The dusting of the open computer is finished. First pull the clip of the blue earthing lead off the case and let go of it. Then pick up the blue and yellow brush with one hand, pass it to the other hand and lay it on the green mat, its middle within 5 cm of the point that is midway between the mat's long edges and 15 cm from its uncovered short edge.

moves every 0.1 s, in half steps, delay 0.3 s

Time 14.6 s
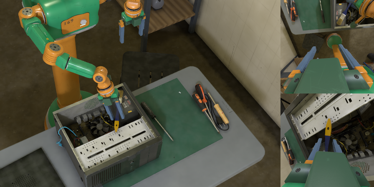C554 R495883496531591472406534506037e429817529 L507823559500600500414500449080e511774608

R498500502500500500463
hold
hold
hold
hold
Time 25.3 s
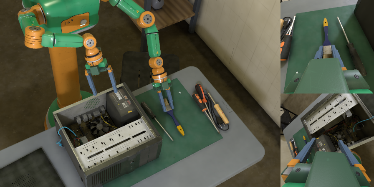C554 R482852508528586458406534508080e414792528 L556918532530570435409501458029e522842606

L498510502
L496498504
hold
hold
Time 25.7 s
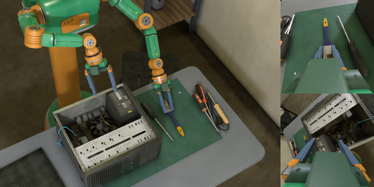C554 R481852508528586458406534508080e414792528 L556919532531569434409501458029e521844605

L498498502
hold
hold
L496498502500500500520
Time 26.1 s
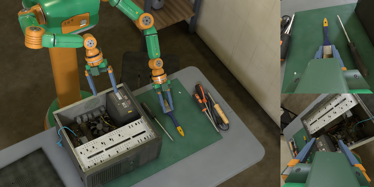C554 R482853508528586458406534508080e415792528 L556919532531570435409501458029e521843606

hold
hold
hold
L498496502
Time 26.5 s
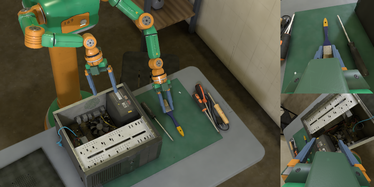C554 R482852508528586458406534508080e414792528 L556919532531570435409501458049e521843605

L496488504
L493476507500500500517
L491458513
L490440521500500500519
L485422529
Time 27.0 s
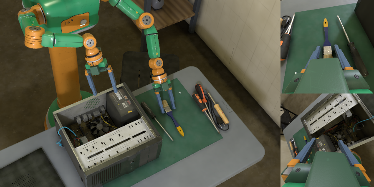C554 R482852508528586458406534508080e414792528 L556918532530570435409501458049e522842606

L483414531
L483418531500502498500
L485432527
L488454519
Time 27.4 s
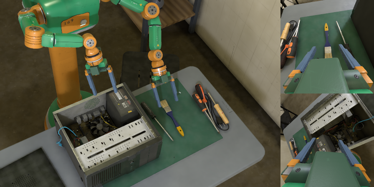C554 R482852508528586458406534508080e414792528 L554906536531570435409500458080e528833615

L491474509
L496488504
hold
hold
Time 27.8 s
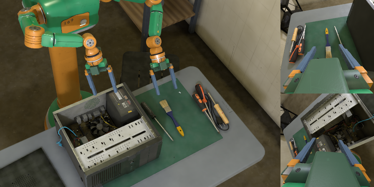C554 R482852508528586458406534508080e414792528 L551892542531570435409501458080e531824625

hold
hold
hold
hold
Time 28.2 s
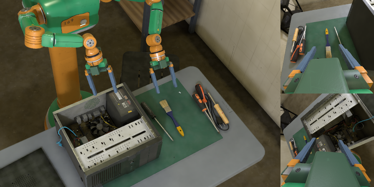C554 R482852508528586458406534508080e414792528 L551890542531570435409501458080e531823626

hold
hold
hold
hold
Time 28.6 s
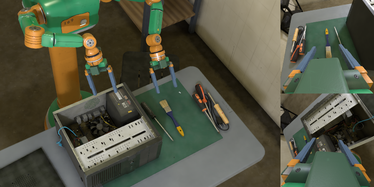C554 R482852508528586458406534508080e414792528 L551890542531570435409501458080e531823626

hold
hold
hold
hold
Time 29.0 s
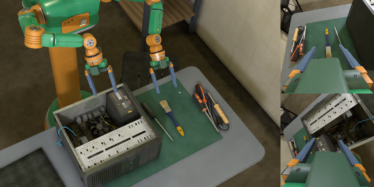C554 R482852508528586458406534508080e414792528 L551890542531570435409501458080e531823626

done
